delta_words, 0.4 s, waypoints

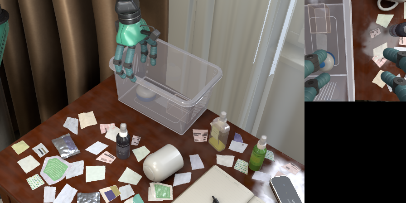R 0 802 966, 17 98 -12, -59 0 -80, 74, tips 18 -45 147, 18 45 147, -18 45 147, -18 -45 147. Camera 1014, 3 69 72, 100 -5 0

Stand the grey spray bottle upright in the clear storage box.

R left 27 down 17 near 103 tipnear 3 tipright 4 open 1t500499500i500500500m500500500r500500500
